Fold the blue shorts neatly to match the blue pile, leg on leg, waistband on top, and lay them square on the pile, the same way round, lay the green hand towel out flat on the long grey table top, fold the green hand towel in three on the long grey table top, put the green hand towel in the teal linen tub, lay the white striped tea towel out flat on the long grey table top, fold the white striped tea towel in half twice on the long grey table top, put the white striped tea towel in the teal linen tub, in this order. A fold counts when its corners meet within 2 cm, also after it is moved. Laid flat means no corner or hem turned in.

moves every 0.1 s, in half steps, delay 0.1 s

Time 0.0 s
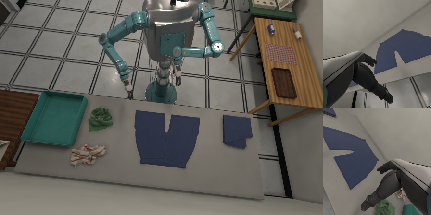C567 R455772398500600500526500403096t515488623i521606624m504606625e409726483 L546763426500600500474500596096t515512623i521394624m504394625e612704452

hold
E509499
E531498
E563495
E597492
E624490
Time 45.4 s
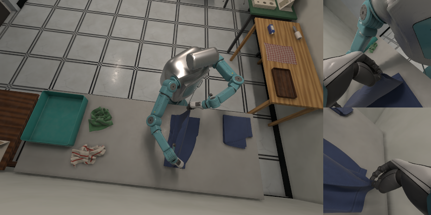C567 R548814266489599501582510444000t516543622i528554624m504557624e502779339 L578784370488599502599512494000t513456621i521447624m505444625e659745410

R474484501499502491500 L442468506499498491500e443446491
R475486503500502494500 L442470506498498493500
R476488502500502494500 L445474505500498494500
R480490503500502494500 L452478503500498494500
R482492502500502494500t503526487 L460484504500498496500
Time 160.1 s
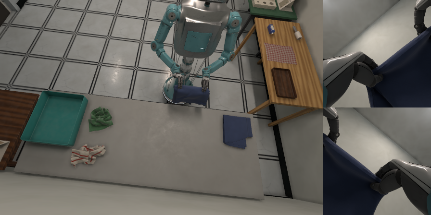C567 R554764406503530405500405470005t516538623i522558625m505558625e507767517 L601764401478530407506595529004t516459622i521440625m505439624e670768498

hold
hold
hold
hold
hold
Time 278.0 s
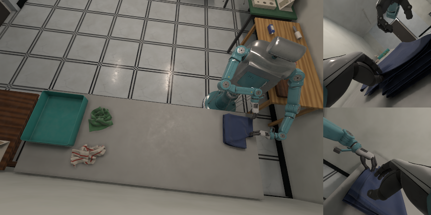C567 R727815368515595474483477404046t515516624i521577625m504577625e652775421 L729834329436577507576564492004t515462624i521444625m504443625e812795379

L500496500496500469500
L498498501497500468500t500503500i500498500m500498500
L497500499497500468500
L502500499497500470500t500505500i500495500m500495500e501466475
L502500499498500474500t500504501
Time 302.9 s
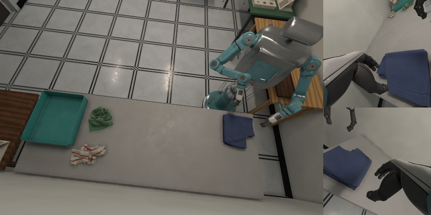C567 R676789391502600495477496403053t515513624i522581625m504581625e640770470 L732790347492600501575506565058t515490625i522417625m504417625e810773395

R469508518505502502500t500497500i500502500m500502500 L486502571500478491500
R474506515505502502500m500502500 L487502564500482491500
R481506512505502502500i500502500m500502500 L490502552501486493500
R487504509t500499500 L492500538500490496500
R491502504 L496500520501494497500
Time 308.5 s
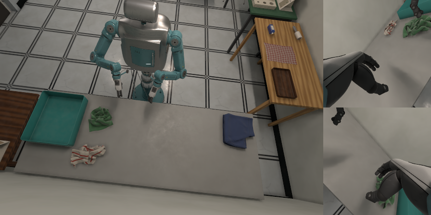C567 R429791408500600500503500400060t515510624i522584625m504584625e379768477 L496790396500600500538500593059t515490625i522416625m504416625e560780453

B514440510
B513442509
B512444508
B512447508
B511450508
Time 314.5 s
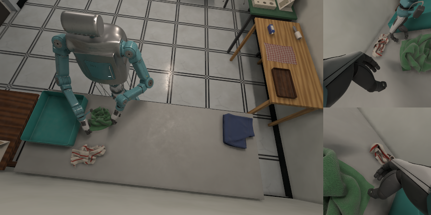C567 R363837338501600500523500403039t515520624i521573625m504575625e319773422 L427808353500600500550500586043t515481624i521424625m504422625e486778425

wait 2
R500502500t500502500i500499500m500499500
R500506500t500506500i500496500m500498500
R502512498500500502500t500500501i500499500m500499500
R502514498t500499500
R502514498
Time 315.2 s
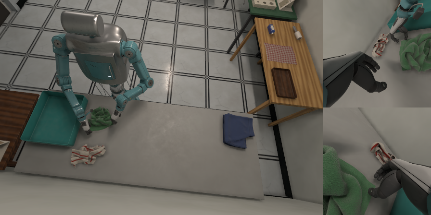C567 R363839338500600500523500403035t515522624i521572625m504573625e320773422 L427808353500600500551500586044t515483624i521423625m504423625e487778425

R500514498
R502512498
R502508498
R502504500
R500502500500502500500
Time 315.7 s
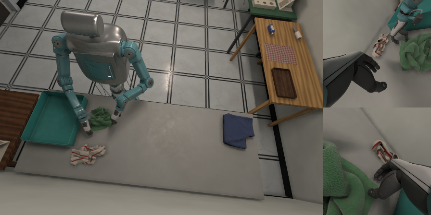C567 R364842338500600500523500403038t515520624i521573625m504573625e322774421 L427808353500600500551500586044t515483624i521423625m504423625e487778425

hold
hold
hold
R500504500
R500506500
R500508500
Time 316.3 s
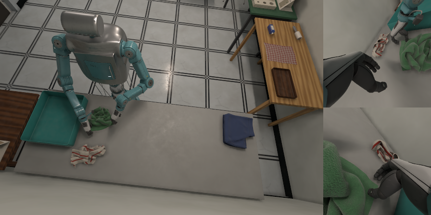C567 R364843338500600500522500403038t515520624i521573625m504573625e322774421 L427808353500600500551500586044t515483624i521423625m504423625e487778425

R500508500
R500508500
R500508500
R500508500
R500508500
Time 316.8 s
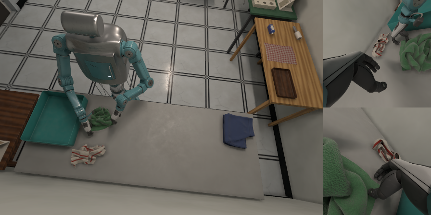C567 R364845338500600500522500403038t515520624i521573625m504573625e323774421 L427808353500600500551500586044t515483624i521423625m504423625e487778425

R500500500
hold
hold
hold
hold
Rt500500501
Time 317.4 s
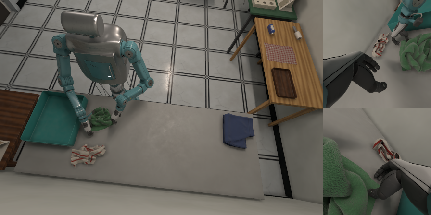C567 R364845338500600500522500403039t515520625i521573625m504573625e323774421 L427808353500600500551500586044t515483624i521423625m504423625e487778425

Rm500499500
R498502502t500503500i500499500
R498504504t500502499i500501500m500500501
R498506504t500503499i500500501m499500500
Rt501506499i500497500m500498500
R498504504t500502501i500497500m500497500
Rt500502500m500498499
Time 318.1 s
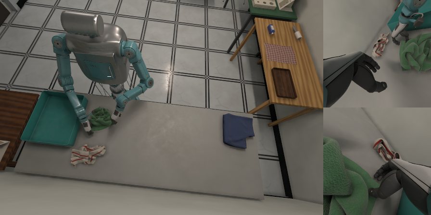C567 R364845338500600500522500403033t515524624i521572625m504572625e323774421 L427808353500600500551500586044t515483624i521423625m504423625e487778425

R498504504t500498501m500499500
Rt501500500i500499500
R498506504t501504499i500496499m500498500
R496506504t500502500i500497500m500497500
R498506504i500499500m500499500
R498506504t501505499i500497499m500498499
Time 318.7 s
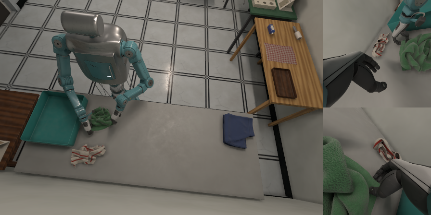C567 R363845339500600500522500403027t515527624i521568625m504569625e322774422 L427808353500600500551500586044t515483624i521423625m504423625e487778425

Rt501511498i500493499m500497499
R498506504i500493499m500496499
Rt501508498i500495499
R498504502t501506499i500496499m500497500
R498504502m500497500
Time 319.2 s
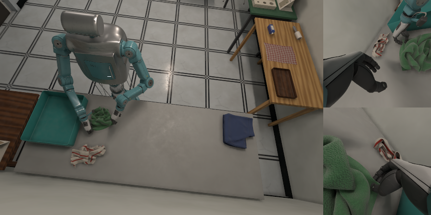C567 R363845340500600500522500403011t516537622i521561624m504565624e322775423 L427808353500600500551500586044t515483624i521423625m504423625e486778425

R498504502i500497500
R498504502t500503500i500497500m500497500
R498506504
Rt500504499i500496499m500497499
R498506504t500504499m500497499
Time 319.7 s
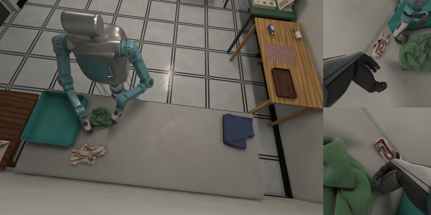C567 R363846340500600500522500403005t516540622i521559624m504561624e322775423 L427808353500600500551500586044t515483624i521423625m504423625e487778425

R498506504i499495499
R499506506
Rt500504499m500497500
Rt500505499
Ri500495498m500497499
Ri500494498m500497499
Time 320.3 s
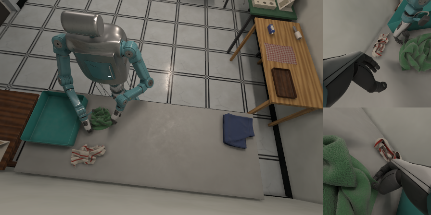C567 R363845341500600500522500403003t516541622i521558624m504559625e321775424 L427808353500600500551500586044t515483624i521423625m504423625e487778425

Rt500506498m500496499
hold
hold
hold
Ri500493498
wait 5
R498508502500500500500
L496502496500498500500
R496506504500498498500 L493504493500494500500
R496506502502498498500 L491506491500494500500
R498506502502500498500 L491506493500494500500
R498506502502500498500 L491504493500494500500
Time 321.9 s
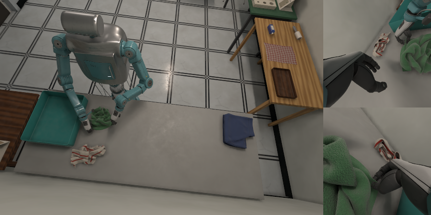C567 R363845341501600499523499403002t516541622i521558625m504559625e321775424 L426809352500600500549500587044t515483624i521423625m504423625e485779425

R498506502500498496500 L491504493500494500500
L491506491500494500500
R498506502502500498500t500507498 L493506493500494500500
R498506502502500498500 L493506493500494500500t500499500
R498506502502498496500 L491506493500494500500i500501500m500501500
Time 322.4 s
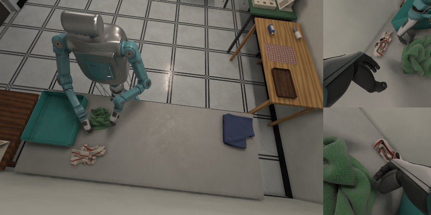C567 R363845341503600500524499403002t516541622i521558625m504559625e320775424 L424810350500600500544500590044t515483624i521423625m504423625e481780424

Rm501496499 L491506493500494500500
L493506493500494500500
R498504502502500498500 L493506493500494500500
R498504502502498496500i500493498 L491506493500494500500
L491506493500494500500
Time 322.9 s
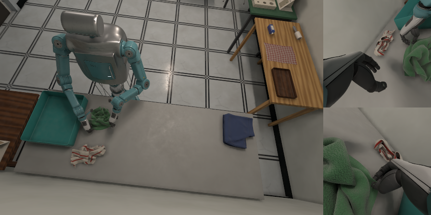C567 R363845341506600501525499403002t516541623i521558625m504558625e319775424 L421812348500600500538500592043t515482624i521424625m504424625e478780423

R498504502500498498500 L491506493500494500500
R500504502500500496500t500508497i499492497 L493506493500494500500
Rm500496498 L493506493500496500500
R500504502502498498500 L493506495500494500500
R500504502502498498500 L491506495500494500500
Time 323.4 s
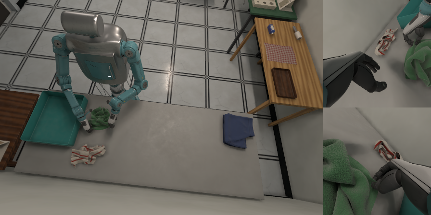C567 R363845341509600501525498403002t516541623i521558625m504558625e318774424 L419813346500600500534500594043t515482624i521424625m504424625e474781423

R498504500502498496500 L491508495500494500500
L493508493500494500500
R498504500500500498500 L493508493500494500500
R500504502500500498500 L493506493500494500500
R500502502502498496500 L493508493500494500500
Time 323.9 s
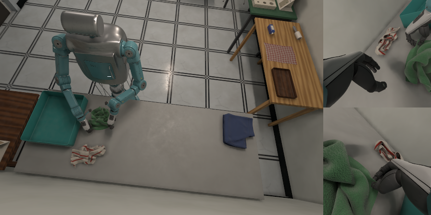C567 R363845341511599502527498404002t516541623i521558625m504558625e317774423 L418815345500600500529500596043t515482624i521424625m504424625e471781422

L493508495500494500500
L493508495498494500500
R498502500500500498500 L493508495
R498502500500498496500 L493510495500496500500
L493508495500494500500e493498493
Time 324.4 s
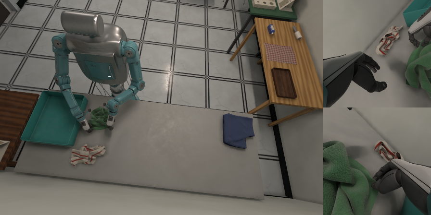C567 R363845341514599502527498404002t516541623i521558625m504558625e317773423 L416817343500600500524500597043t515482624i521424625m504424625e468782422

R500502500502500498500 L493508495500492500500i500501500m500501500e497496490
R500502500502500496500 L493508495500494500500t500497500i500502500e497496490
L493508495500494500500t500499500i500501500e495498492
R498502500500498498500 L493510495500494500500e493498495
R498502500500498498500 L493510495500494500500t500501500e493498495
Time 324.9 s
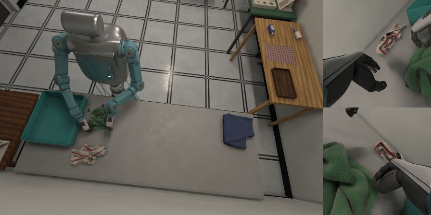C567 R363845341517599503528498404002t516541623i521558625m504558625e316773423 L414819342500600500518500598041t515481624i521425625m504425625e467781420

R500502500500498496500 L493508495500496500500e495498494
L493508495500494500500e495498494
R500502500502500498500 L493508495500494500500e495498494
R500500500502500498500 L494510497500494500500e495498494
R500500500500498496500 L496510496500494500500e496498496
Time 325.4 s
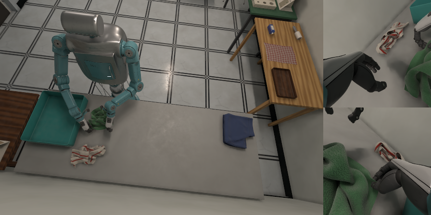C567 R363845341519598503529497404002t516541623i521558625m504558625e315772423 L412822341500600500513500599041t515481624i521426625m504425625e465781418

R500502500500498496500 L496510496500494500500e496498496
Rt500504499i500495498m500498499 L496510496500494500500e495498494
R500500500502498498500t499503500i500496499 L496510496500494500500e495498494
Rt500504499i500495499 L494510497500494500500e495498494
R500500500500500496500t500505498i500494498 L494510497500496500500e493498495
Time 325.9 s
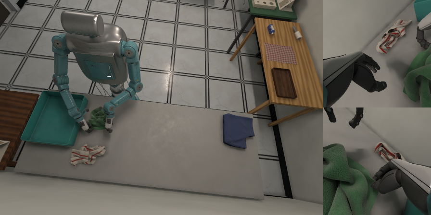C567 R363845341521598503530497405002t516540623i521558625m504558625e315772422 L411824340500600500508500600041t515481624i521426625m504425625e464780417

R500500500500500496500t499502499i500496499m500498500 L496512498500496500500e494498497
L496510498500494500500t500496500i500502500m500501500e492500499
R500500500502498498500 L496510498500494500500t500499500i500501500e492500499
L496512498500494500500t500497500i500502500
R498502500500498498500 L498512496500494500500t500501500i500499500
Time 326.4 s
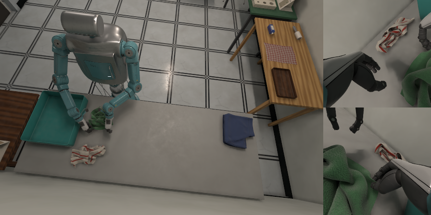C567 R363845341524597504531497405003t516539623i521557625m504557625e314772422 L410827339500600500502500600038t515479624i521427625m504426625e462780416

L498512498500494500500
R500500500500500498500t500504499 L496510498500494500500
R500500500502500496500t500505498i499496498m500498499 L496510498500496500500
Rt500506498i499495498 L498510498500496500500
R500500500500498498500 L498512498500494500500i500501500
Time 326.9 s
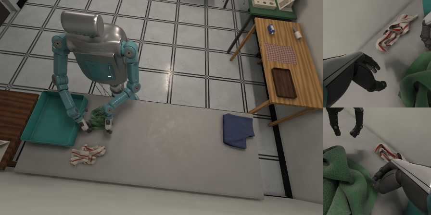C567 R363845341526596505532496405003t516539623i521557625m504557625e314771422 L409830339500600500497500600039t515480624i521426625m504426625e459780416

R500500500500498498500 L498512500500494500500
L496512498500496500500
R498500500502500498500t500503499i500497499m500499499 L498512498500496500500
L498512498500494500500
R500500500500498498500 L498510500
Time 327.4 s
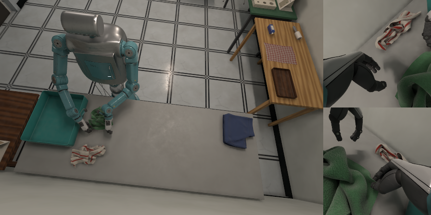C567 R363845341528596506532496405003t516539623i521557625m504557625e314771421 L408833338500600500493500600039t515480624i521427625m504426625e457780416

R500500500500498498500 L498510500500496500500
Rm500498500 L498512500500496500500t500499500m500501500
R500498498500500498500 L498512498500496500500
L498512498498496500500
R500500500502500498500 L498512498498496500500
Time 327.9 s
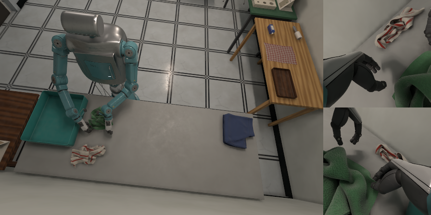C567 R363845341529596506533496406003t516539623i521557625m504557625e314771421 L408836338500600501489499599038t515480624i521427625m504426625e454780416

R500500500502498498500 L498512500500496500500
L498510500500496500500
R500500500500500498500 L498510500500496500500
R500500500500500498500 L496510502
L496510504
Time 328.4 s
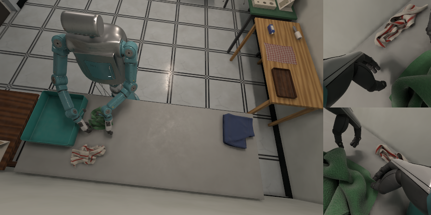C567 R363844341530595507534496406003t516539623i521557625m504557625e314770421 L407839338500600500485500599038t515480624i521427625m504427625e452780417

L497510506
L499510506500498500500
L499510506
L497510506
L497508508
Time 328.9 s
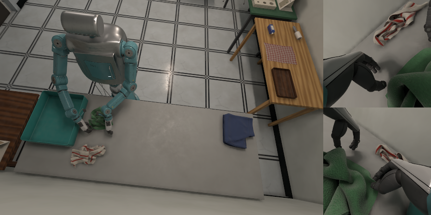C567 R363844341531595507534496406003t516539623i521557625m504557625e314770421 L406842339500600500484500599038t515480624i521427625m504427625e451780417

L497504510
L497502512
L499502512
L499502510
L499502510
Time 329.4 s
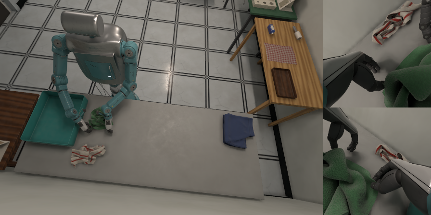C567 R363844341531595507534496406003t516539623i521557625m504557625e314770421 L406843342500600500484500599038t515479624i521427625m504427625e451781419

L497502512
L497502512
L497500512
L497500512
L499500512
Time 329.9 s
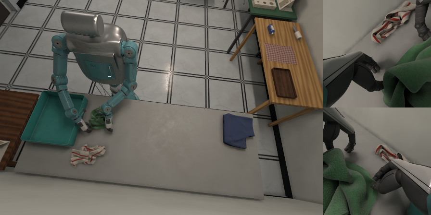C567 R363844341531595507534496406003t516539623i521557625m504557625e314770421 L405843345500600500484500599038t515479624i521427625m504427625e452782422

L499502512
L499502510
L497500510
L497500512
L497500512
